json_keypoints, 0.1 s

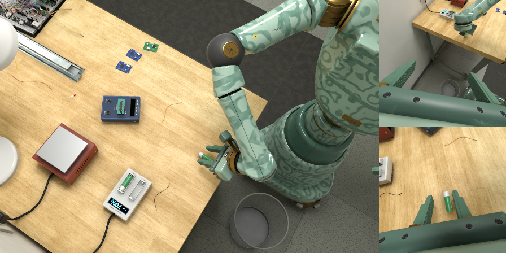R 484 -324 47, 0 -67 -75, -100 1 -1, 39. L 427 73 282, 40 -62 -67, -91 -36 -20, 110. Camera 806 -241 1029, -35 -16 -92, -53 85 5
{"right": {"points": [483.6, -244.3, 136.4, 513.6, -324.3, 47.1, 454.2, -323.9, 46.5]}, "left": {"points": [379.3, 147.9, 362.8, 368.1, 49.4, 269.0, 486.4, 96.6, 295.5]}}

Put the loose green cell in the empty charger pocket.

{"right": {"points": [482.2, -246.1, 134.2, 512.4, -325.7, 44.6, 453.0, -325.5, 44.0]}, "left": {"points": [379.2, 147.7, 362.8, 368.1, 49.2, 269.0, 486.3, 96.3, 295.5]}}
